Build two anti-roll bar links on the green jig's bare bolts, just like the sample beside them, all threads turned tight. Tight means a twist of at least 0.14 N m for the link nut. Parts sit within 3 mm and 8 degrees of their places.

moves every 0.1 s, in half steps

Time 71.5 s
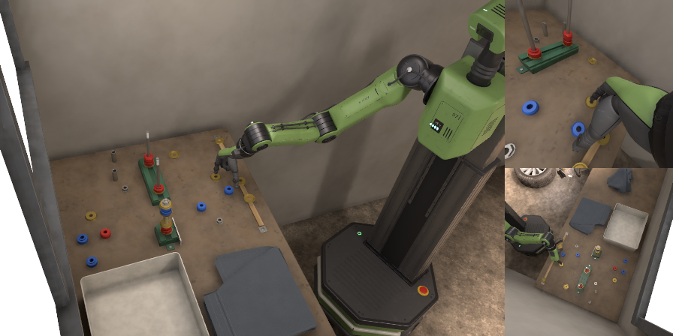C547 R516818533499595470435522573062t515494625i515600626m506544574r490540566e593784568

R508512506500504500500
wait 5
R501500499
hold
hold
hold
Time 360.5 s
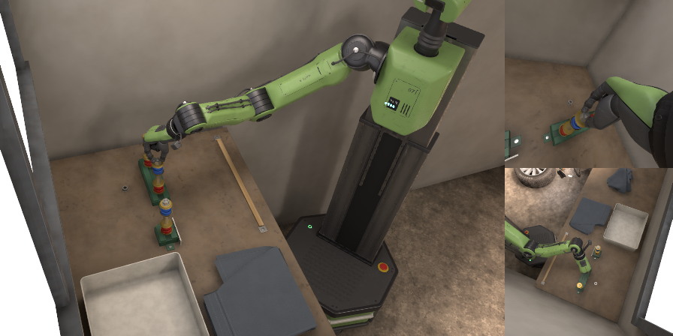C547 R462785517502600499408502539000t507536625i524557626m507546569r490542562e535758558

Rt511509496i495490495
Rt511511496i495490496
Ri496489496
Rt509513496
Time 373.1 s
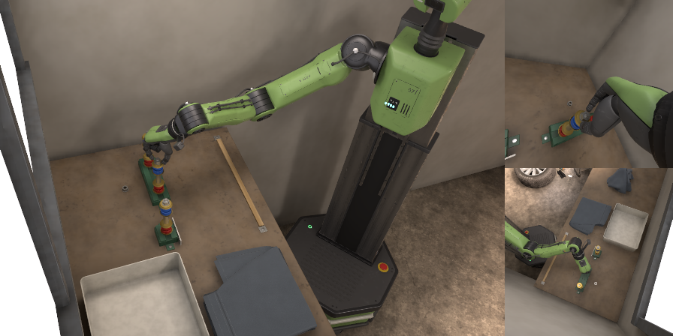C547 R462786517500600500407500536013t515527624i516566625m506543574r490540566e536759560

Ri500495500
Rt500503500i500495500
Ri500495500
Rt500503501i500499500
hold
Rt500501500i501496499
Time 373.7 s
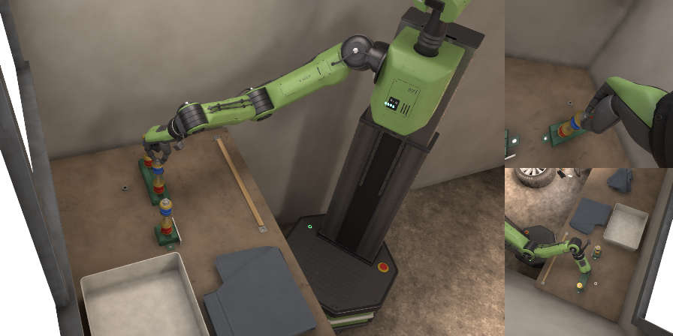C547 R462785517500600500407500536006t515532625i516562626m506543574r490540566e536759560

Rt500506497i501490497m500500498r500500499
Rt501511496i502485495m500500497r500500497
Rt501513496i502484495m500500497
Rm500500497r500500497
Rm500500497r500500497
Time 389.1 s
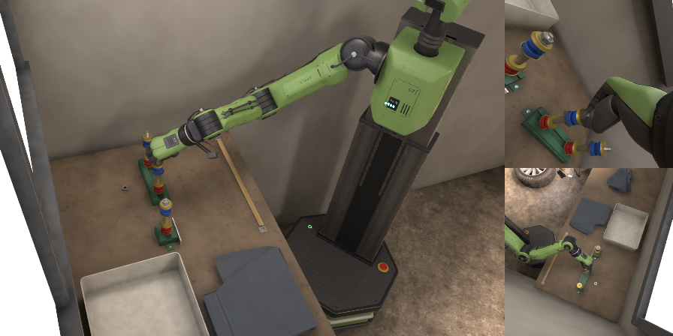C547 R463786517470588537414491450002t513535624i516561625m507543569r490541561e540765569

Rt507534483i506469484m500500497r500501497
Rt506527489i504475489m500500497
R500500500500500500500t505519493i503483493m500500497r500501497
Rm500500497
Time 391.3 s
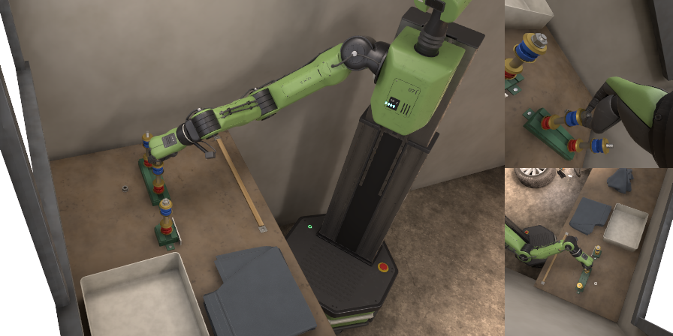C547 R463786517475590536411492456003t513535624i516561624m507544563r490544555e539765567

R500506500499504499500
R500506500499504499500
R500504500497504497500
R500504500497506497500
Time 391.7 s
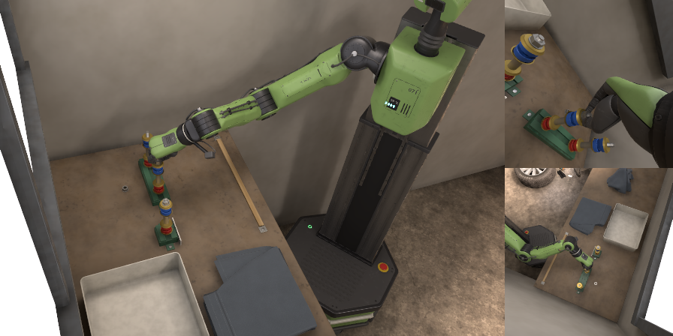C547 R463786517475591535410492458003t513535624i516561625m507544563r490544555e539765567

Rt511537480
R500506500497504497500
R500506500497506497500
R500506500497506497500
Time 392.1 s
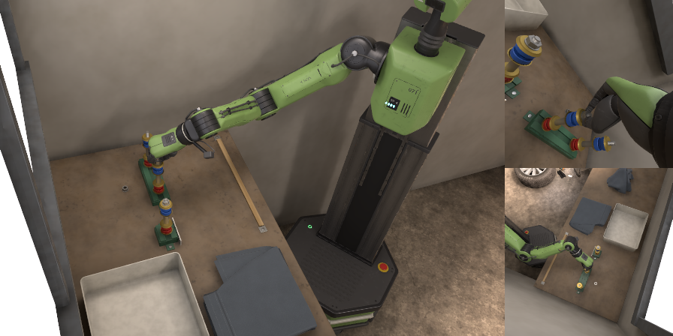C547 R463786517477591533408491461003t513535624i516561625m507544563r490544555e539764567

R500506500497506497500
hold
R500506500497506497500
R500506500497506497500
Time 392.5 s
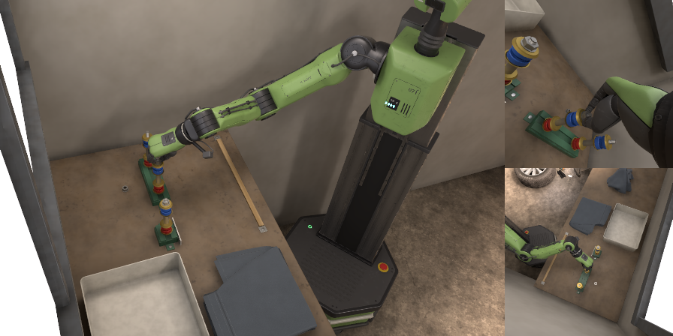C547 R463786517479592532407491464003t513535624i516561625m507544563r490544555e539764566

R500506500497506497500
R500506500497506497500
R500506500497506497500
hold
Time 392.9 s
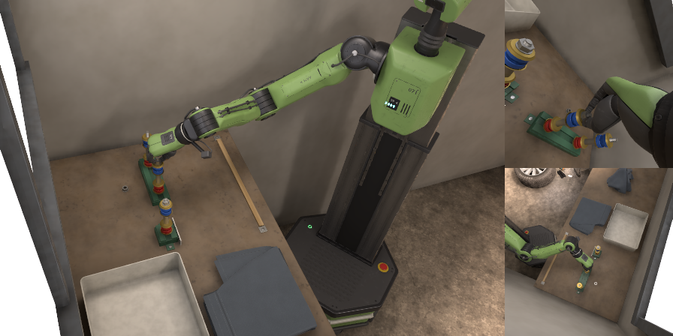C547 R463786517481593531406492467003t513535624i516561624m507544563r490544555e539764566

R500506500499504499500
hold
hold
Rt513537480i507467482
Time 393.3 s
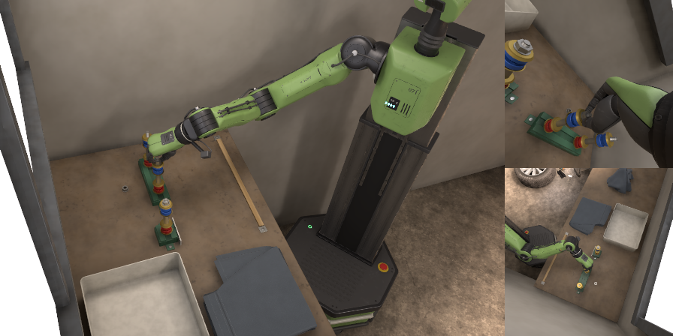C547 R463786517481593530406491468003t513535624i516561624m507544563r490544555e539764566

hold
hold
R500506500500502497500
R500506500499504499500
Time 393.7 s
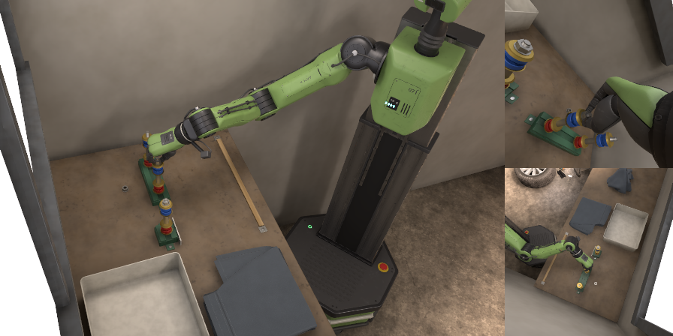C547 R463786517482593531406492468003t513535624i516561624m507544563r490544555e538764565

R500506500497506497500
hold
R500506500497504500500
R500506500497506500500
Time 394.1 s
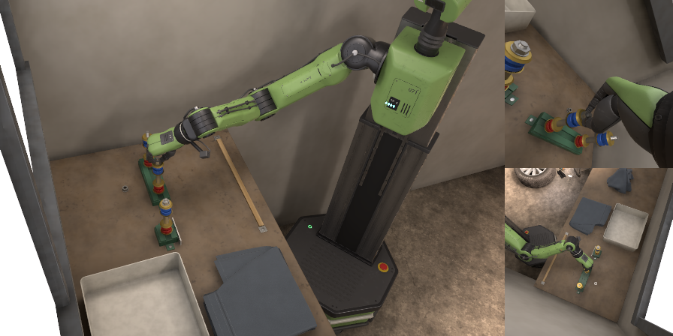C547 R463786517483594530405492471003t513535624i516561624m507544563r490544555e538764565

R500506500496506499500
hold
R500504500497506500500
R500504500496506499500
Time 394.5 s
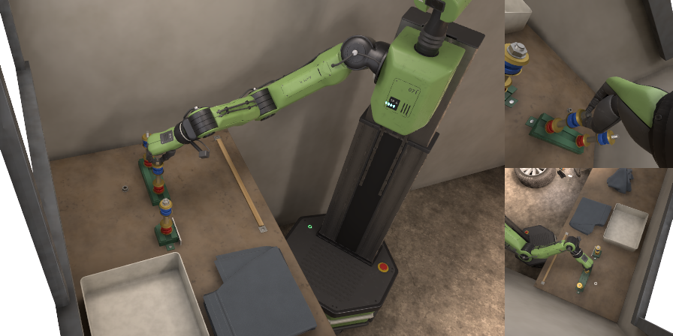C547 R463786517484595528404491474003t513535624i516561624m507544563r490544555e538763565

R500506500497506497500
R500504500499506499500
R500504500497506500500t514538479i507468483
R500506500497506500500
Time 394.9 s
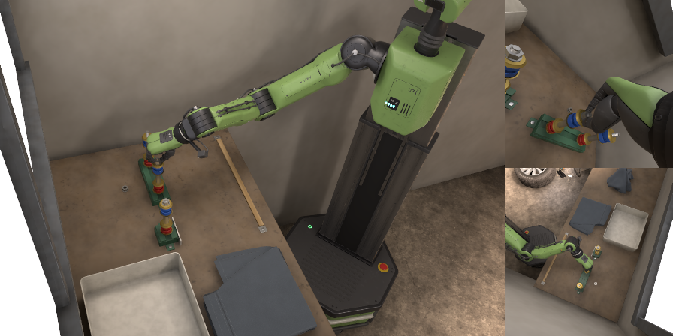C547 R463786517485595527403491477003t513535624i516560624m507544563r490544555e538763565

R500504500497506497500
R500504500497506497500
R500506500496506499500
R501506501497506500500
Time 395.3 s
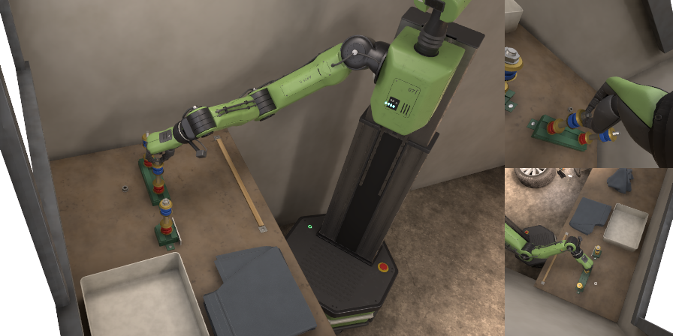C547 R463786517487596525402492480003t512535624i516560624m507544563r490544555e538763564

R500504500499504499500
Rt516538479
hold
hold
hold
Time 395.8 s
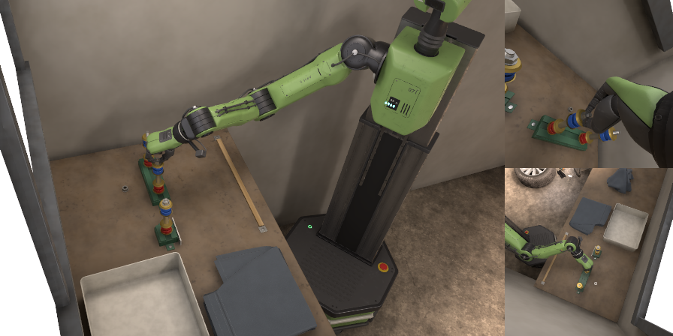C547 R463786517487596525402492481003t513535624i516560624m507544563r490544555e538763564

hold
R500506500499504499500
R501506501497506500500
R501506501497506500500
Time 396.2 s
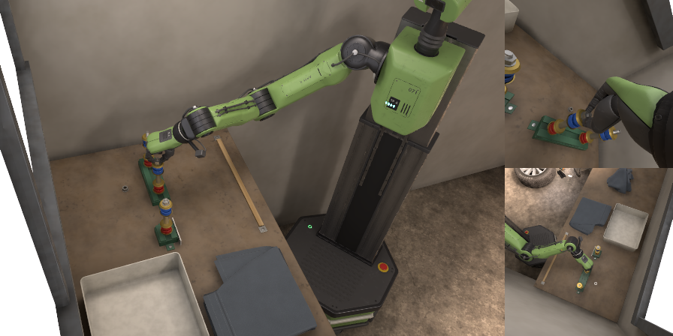C547 R463786517487596524402491483003t513535624i516561624m507544563r490544555e538763564

R500506500499506499500
R499506501497506497500
R501506501496506499500t517538479i507468484
R501506501497506500500
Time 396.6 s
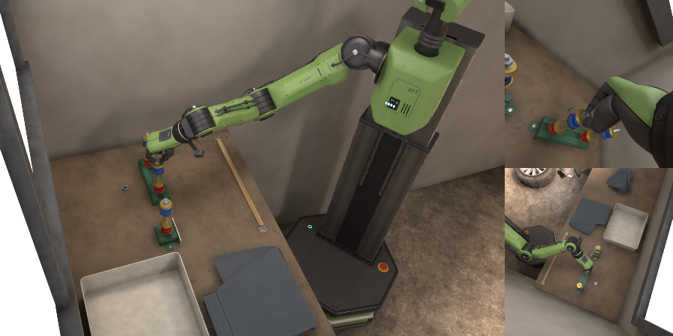C547 R463786517489597523401492486003t513535624i516561624m507544563r490544555e538763564

R500506500497506500500
R500506500496506499500
R500506500496508499500
hold
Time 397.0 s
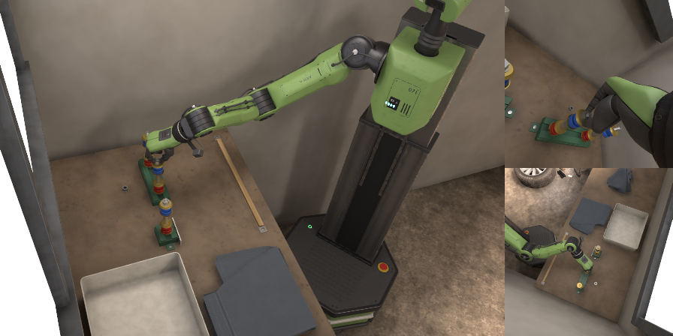C547 R463786517490597521401492490003t514535624i516561624m507544563r490544555e538762564

R500506500497506500500
R500506500497506500500
R500506500496508499500
hold
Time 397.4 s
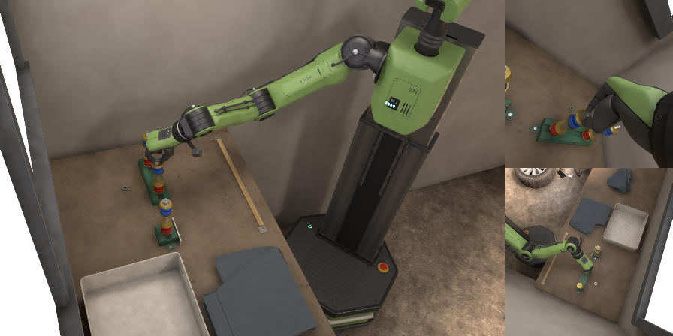C547 R463786517491598519401492493003t514535624i516561625m507544563r490544555e537762563

hold
hold
hold
R500506500
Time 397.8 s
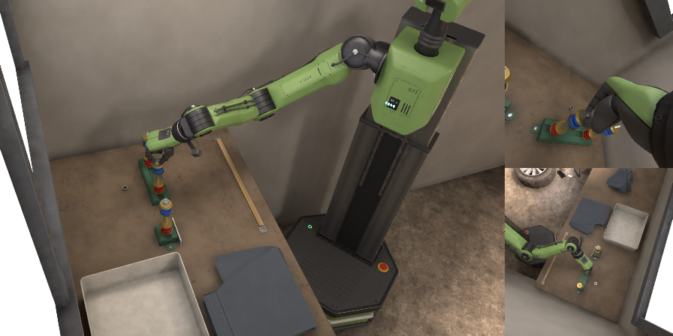C547 R463786517491598519401492493003t514535624i516561625m507544563r490544555e537762563

hold
hold
R500506500499504499500
hold
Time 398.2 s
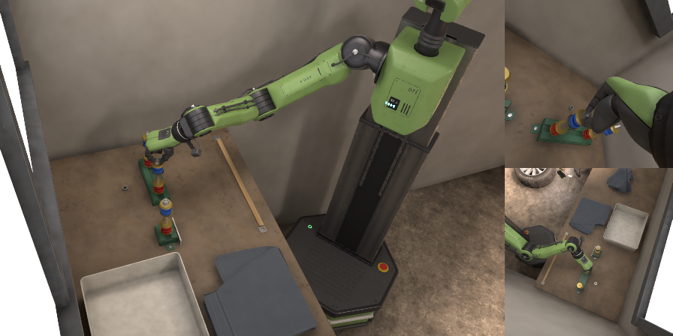C547 R463786517492598519400493494003t514535624i516561625m507544563r490544555e537762563

R499506501497506500500
R499506501496508499500
R499506501497508497500
R500506500497508497500
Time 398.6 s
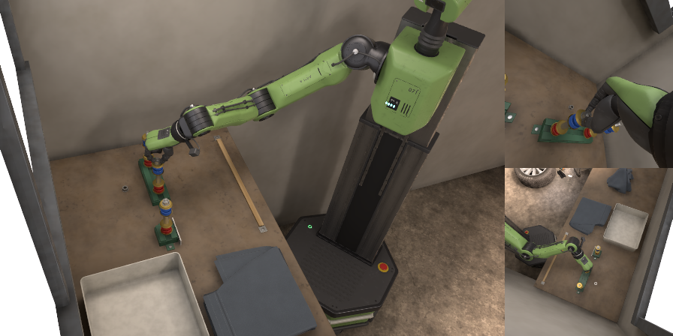C547 R463786517493598518400494498003t515534624i516561625m507544563r490544555e537762563

hold
R501506501497506500500
R501506501496508499500
R499506501496508499500
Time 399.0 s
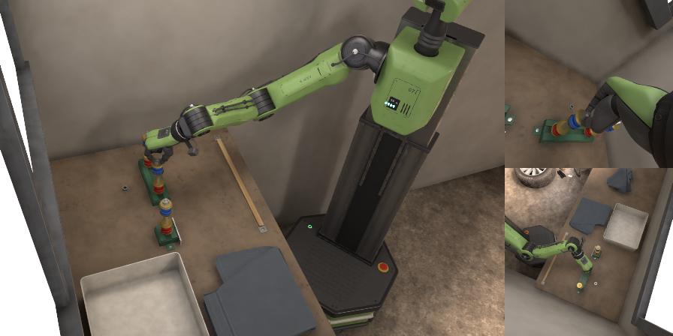C547 R463786517494599516400494502003t515535624i516561625m507544563r490544555e537762563

R500506500497508497500
R500506500499506499500
R500506500497506500500
R501506501497506500500
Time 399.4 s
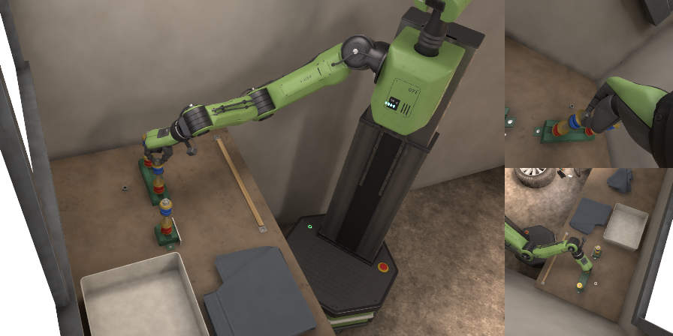C547 R463786517495599514400494505003t515535624i516561625m507544563r490544555e537761562

R500506500497508500500
R500506500497508497500
R500506500496508499500
hold
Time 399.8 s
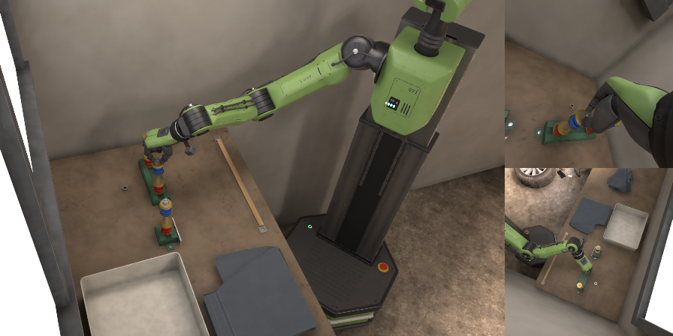C547 R463786517496599512401495509003t515534624i516561625m507544563r490544555e537761562

hold
hold
hold
hold
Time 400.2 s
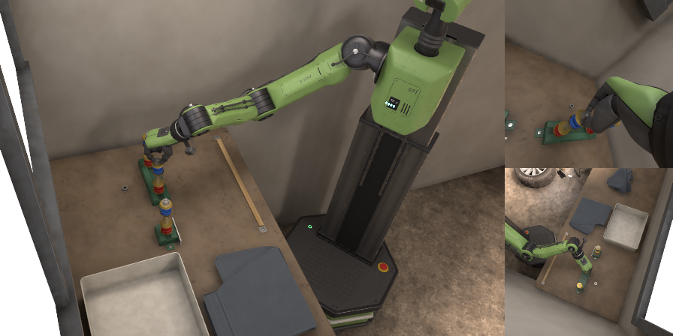C547 R463786517496599512401494509003t516535624i516561625m507544563r490544555e537761562

R500506500
hold
hold
R500506500499504499500
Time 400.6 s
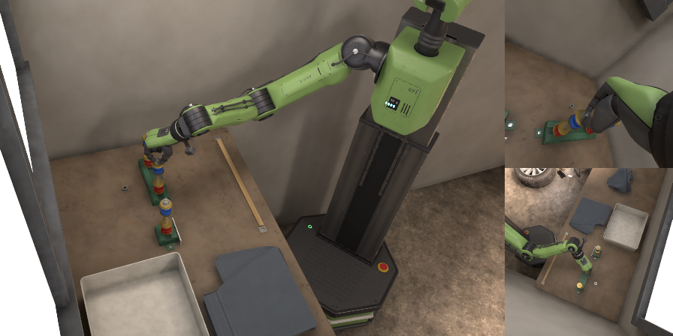C547 R463786517496599512401494509003t516535624i516561625m507544563r490544555e537761562

R500506500499506499500
R500506500499506499500
R500506500499506499500
R501506501497506497500
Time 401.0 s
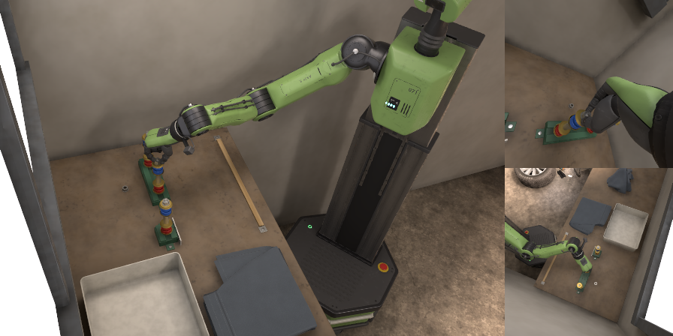C547 R463786517496599511401495512003t516534624i516561625m507544563r490544555e537761562

R501506501497508497500
R500506500497508497500
hold
R501506501499506499500
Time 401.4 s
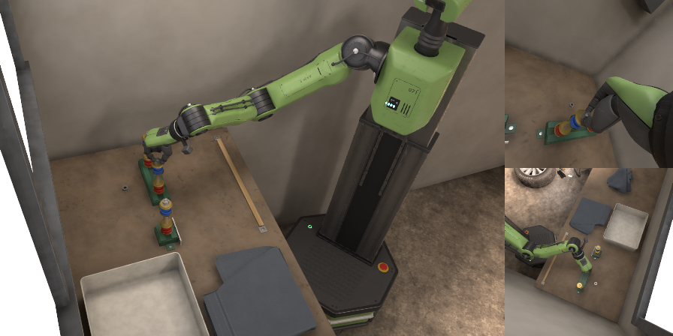C547 R463786517498600510401496515003t516534624i516561625m507544563r490544555e536761561

R501506501499506499500
R500506500499506499500
R500506500499506499500
R500506500497506500500
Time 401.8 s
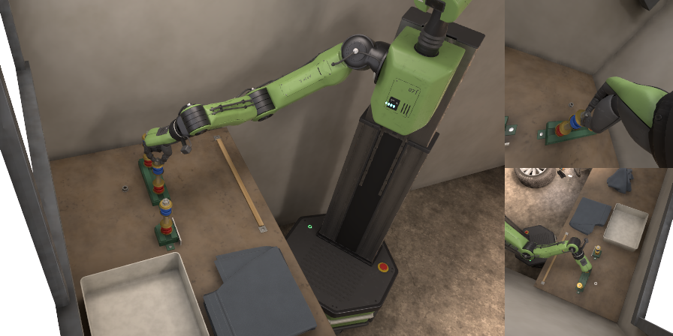C547 R463786517498600508402497518003t517534624i516561624m507544563r490544555e536760561

R500506500497506500500
R500506500499506499500
R500506500499506499500
hold
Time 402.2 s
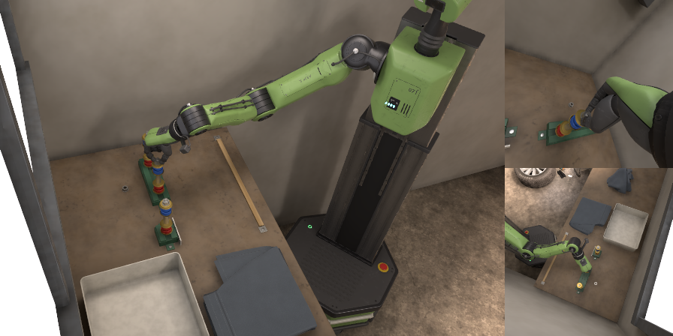C547 R463786517498600507402497521003t517534624i516561624m507544563r490544555e536760561

R500506500499504499500
R500506500499504499500
Rt511538479i507468483
hold
hold
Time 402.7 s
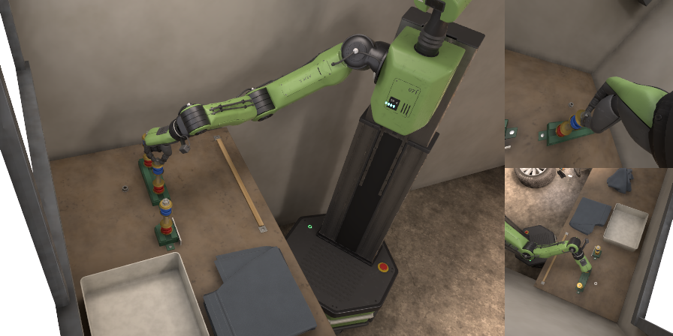C547 R462786517498600506402497522003t517534624i516561624m507544563r490544555e536760561

hold
R501506501499504499500
R501506501499506499500
R501506501499508499500
R501506501497508497500
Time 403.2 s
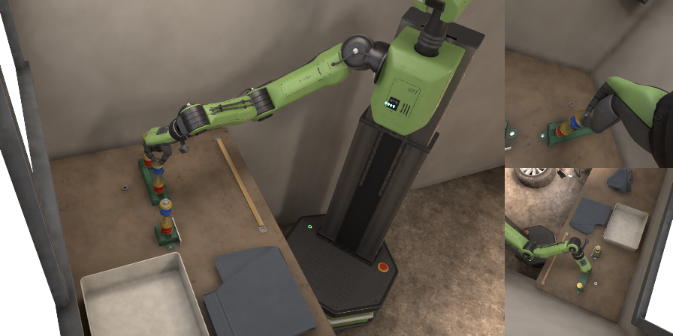C547 R463786517499600505403497524003t517534624i516561624m507544563r490544555e536760561

hold
R501506501499506499500
R501506501499508499500
R501506501497508497500
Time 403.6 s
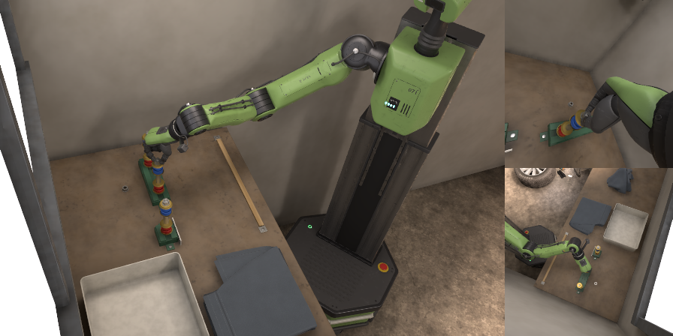C547 R462786517499600504404498527003t516534624i516561624m507544563r490544555e536760561

R501506501499506499500
R501506501499506499500
R501506501499506499500
R501506501499506499500
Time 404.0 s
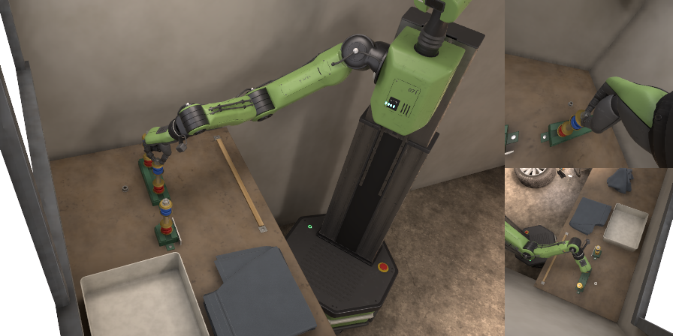C547 R462786517499600503405499530003t516534624i516561624m507544563r490544555e536760560

R501506501499506499500
R501506501499506499500
R501506501499506499500
R501506501499506499500
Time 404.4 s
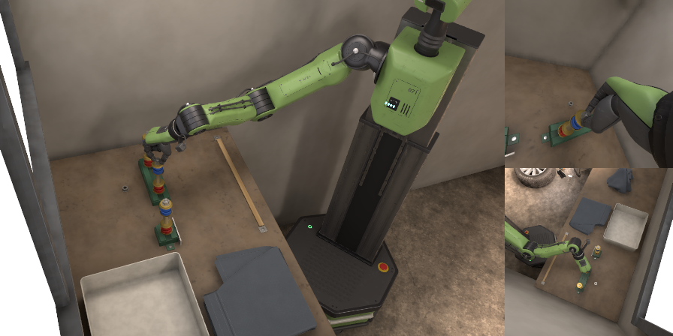C547 R462786517499600501405499532003t516534624i516561624m507544563r490544555e536760560

R501506501499506499500
R501506501499506499500
hold
hold
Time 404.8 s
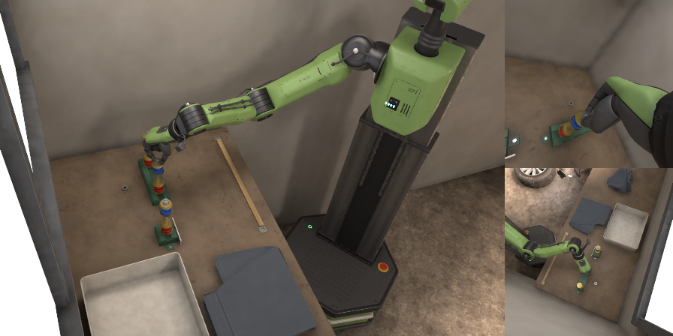C547 R463786517499600500406499534003t516534624i516561624m507544563r490544555e536760560

hold
hold
hold
R501506501499504499500
